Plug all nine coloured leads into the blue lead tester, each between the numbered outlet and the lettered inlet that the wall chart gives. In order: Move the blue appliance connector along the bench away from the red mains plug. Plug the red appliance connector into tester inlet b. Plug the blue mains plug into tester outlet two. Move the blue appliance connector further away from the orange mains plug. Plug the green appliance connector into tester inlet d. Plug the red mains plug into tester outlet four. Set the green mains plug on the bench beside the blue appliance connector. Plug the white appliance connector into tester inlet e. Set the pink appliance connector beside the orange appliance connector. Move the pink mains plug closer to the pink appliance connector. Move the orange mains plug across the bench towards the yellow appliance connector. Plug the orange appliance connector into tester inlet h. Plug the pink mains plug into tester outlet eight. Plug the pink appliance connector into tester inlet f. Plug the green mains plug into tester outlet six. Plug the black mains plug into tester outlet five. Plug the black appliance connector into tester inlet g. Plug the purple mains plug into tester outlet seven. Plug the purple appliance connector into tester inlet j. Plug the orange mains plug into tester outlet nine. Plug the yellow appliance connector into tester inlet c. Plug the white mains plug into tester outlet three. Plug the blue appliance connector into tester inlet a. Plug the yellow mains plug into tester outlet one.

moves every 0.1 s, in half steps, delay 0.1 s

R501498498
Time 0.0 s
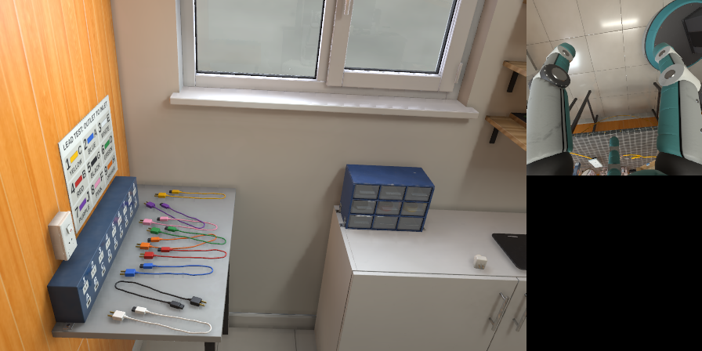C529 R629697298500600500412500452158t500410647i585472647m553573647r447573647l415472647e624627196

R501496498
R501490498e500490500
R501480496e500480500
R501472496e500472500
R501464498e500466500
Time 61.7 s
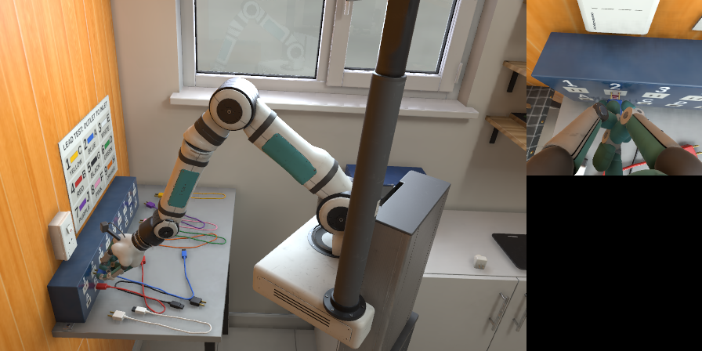C529 R395715483422562494546563563017t500524609i478509582m511515648r504493629l484494648e489584478

R502496501497498540500
R504496501496498539500
R502496501498496533500
R494494500498498521500
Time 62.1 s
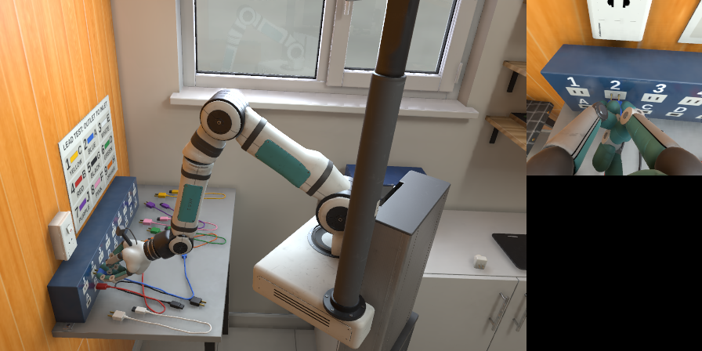C529 R396715483409540492526573563018t500523610i478509582m510516649r504492628l483494648e484592481

R487492501r507494489
R481490499r510492484
R478492500r511491481
Rr512491481l521506488
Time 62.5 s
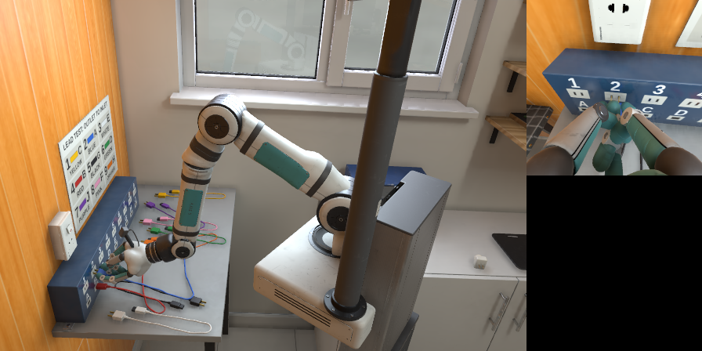C529 R395715483407536491523575563019t500524608i478509582m509517649r505492627l483495648e482595482

Rl520506488
Rr512491480
hold
R483492500
R478492500
R474492501
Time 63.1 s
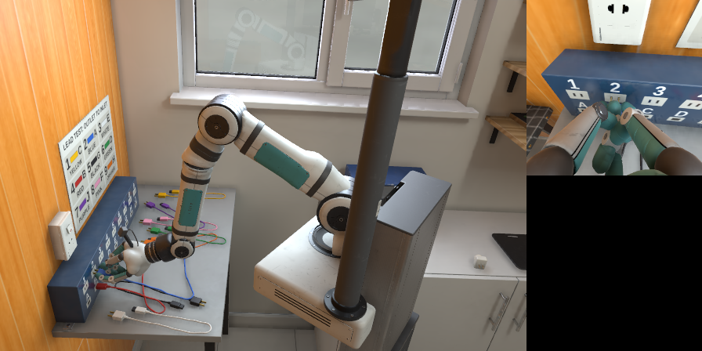C529 R395715483407536491523575563019t500524609i478509581m509517649r506492625l483495648e482595482

hold
hold
Rr504494493
Rr506492490
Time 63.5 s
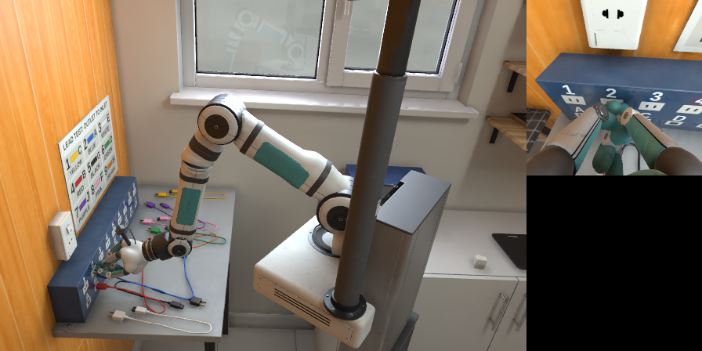C529 R393714484407535492523575562016t500524608i478509581m505514646r506492626l498499640e482595482

Rr508490487
Rr509489484
Rr509489481
R501498498500500500500r510489481
hold
Rr510489481
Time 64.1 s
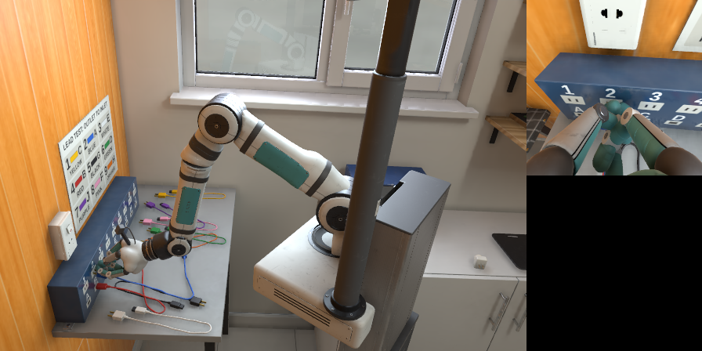C529 R393714485407536492524574562015t500524607i478510582m505510645r506491627l498499640e482595482

hold
Rr510490481
R499500497501498503500r507493487
R494502493500498504500r506494490
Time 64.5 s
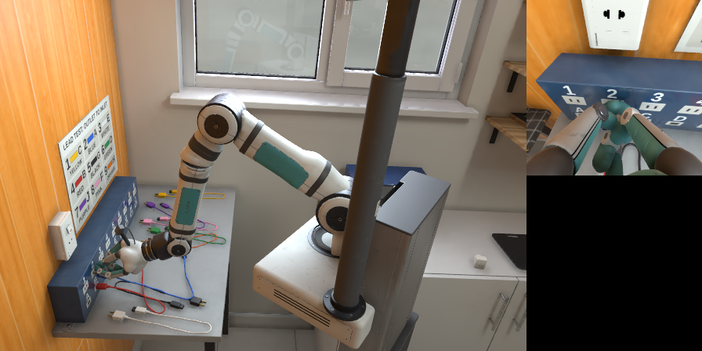C529 R393714484407536492523575562012t500524607i478509581m505507644r506492627l498498640e482595482

R492502493500498504500r507492485
Rr508490482
R491502495r509489481
Rr509489481
hold
Rm506509500r510490480l485497505
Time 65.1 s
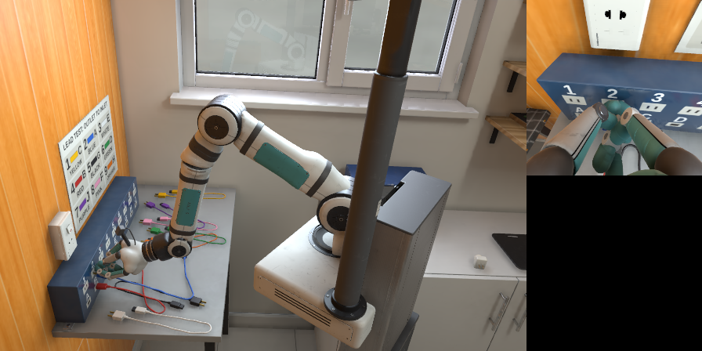C529 R392714484407535492522575563012t500524608i478509581m505507644r506491626l498497640e482595482

hold
Rm507509500r510490481l485497505
Rm507508500l484496505
Rm508508499l483496505
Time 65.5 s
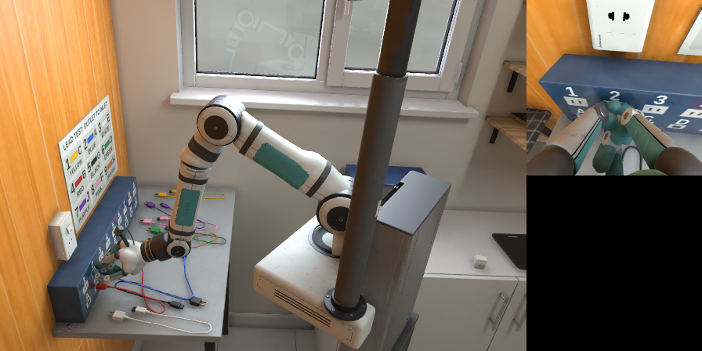C529 R392714483407535491522574563017t500524607i478510581m509513642r506492626l485495644e482595482

Rm508508498l482496504
Rm506508501r509489481l482494504
R496502499499500504500m501503502l488494502
Rm498499502r509490480l500497501
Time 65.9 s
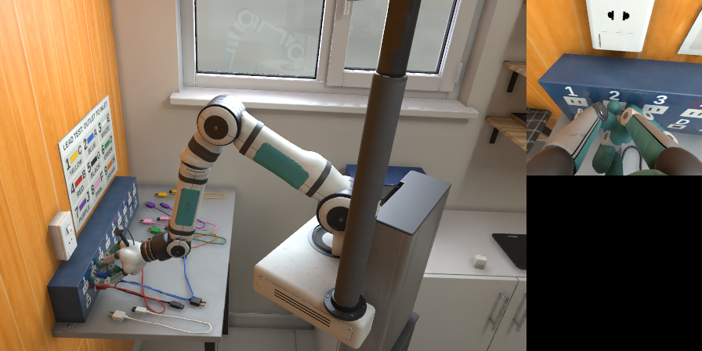C529 R392714483407535491521575563026t500524608i478509581m517522641r506491626l465490649e482595482

Rm496496503l512501499
Rm495493502r510490481l518504497
Rm495493502l517504496
Rm499495501r510490480
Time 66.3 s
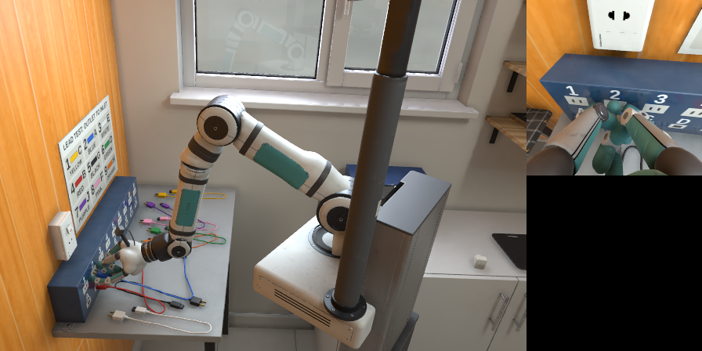C529 R392714483407534490521575563021t500524607i478509581m511518643r506491626l473491648e482596482

R497502501501500496500m504499501r511490480l508501497
R504502500502500484500m509503501l505501498
R513502501501500475500m513507501
R519502501501500475500m510507499r510491482
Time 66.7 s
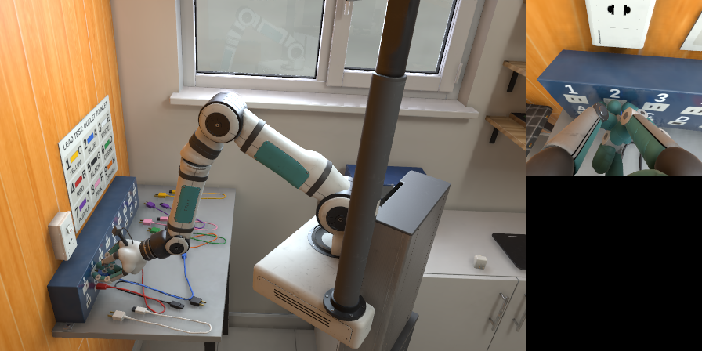C529 R393715483410542491528572563022t500524608i478509581m515516644r506491626l483493645e483593482

R514500501502500484500m502505499r505495491
R508498501m496501500r503496495
Rm494499501r503497496
R502498501m495498500
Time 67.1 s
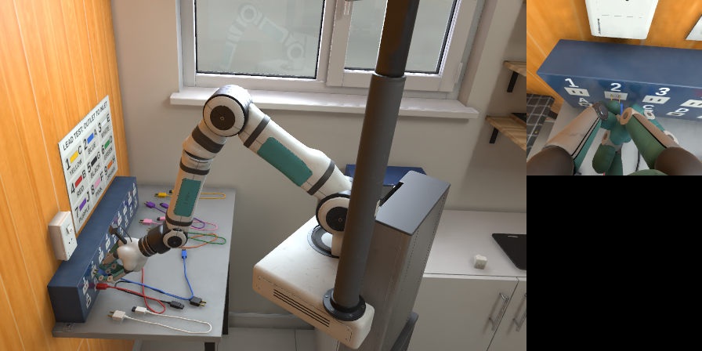C529 R395715483415551491535569564025t500524608i478509581m518522643r505492627l483492645e486589481

R504496501
R511496500500500496500r504496494
R516496502500500489500
R519498501500500483500m500499501
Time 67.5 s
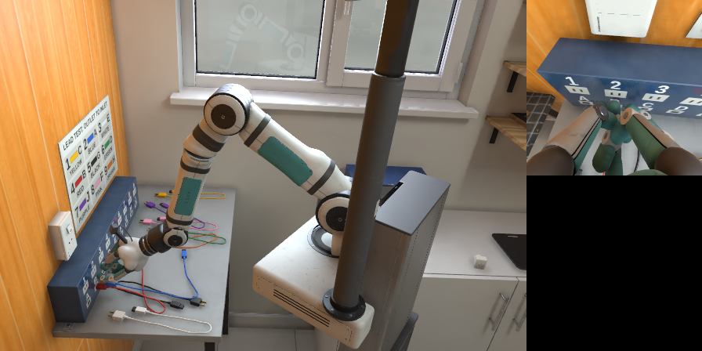C529 R396715483416554491537568564023t500524608i478509581m514521643r505492628l483493645e487588481

R519500501501500475500m500499502
R520504499503500471500m500499503
R517502500503500475500
R510500502501500487500
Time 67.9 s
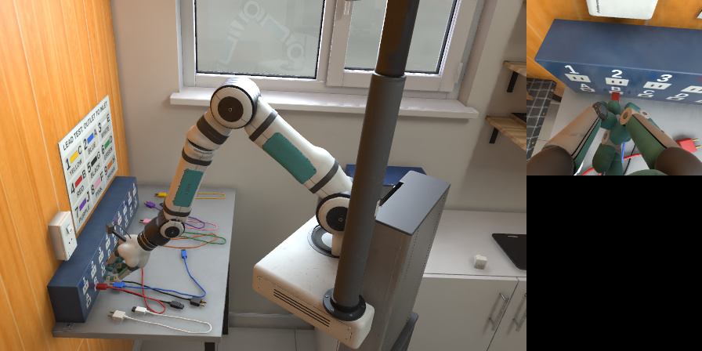C529 R400717483427568492548559565023t500524610i478509581m515520646r505492628l484493645e490583479

hold
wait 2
Rl498500501
Rl495500502
Rl494499501
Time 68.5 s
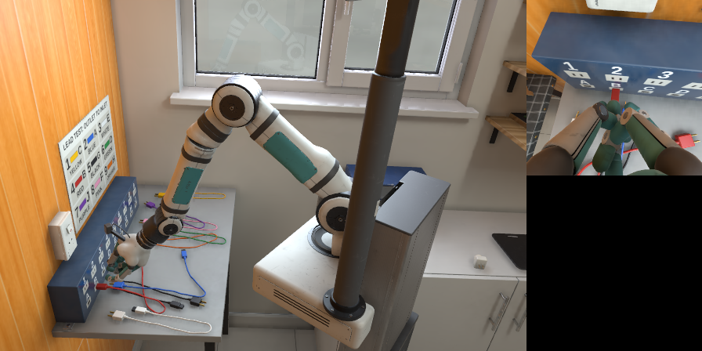C529 R401717483430571492550557565022t500524609i478509581m514520646r505492628l483493645e491582479

Rl495499501
hold
hold
hold
hold
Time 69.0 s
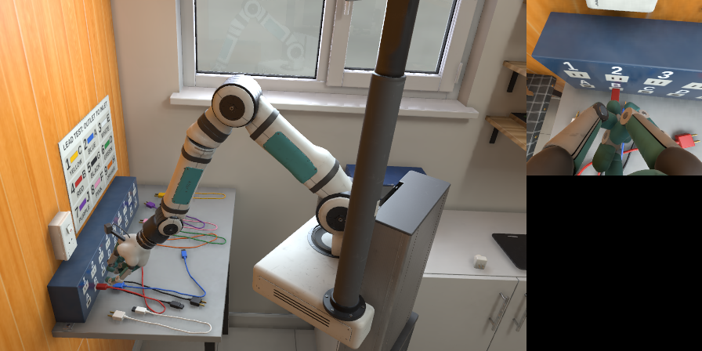C529 R401717483430571492550558565022t500524608i478509582m514520646r505492628l477492646e491582479

hold
R514480501
R528462505501500498500
R548452521501504492500
R563464537501510486500
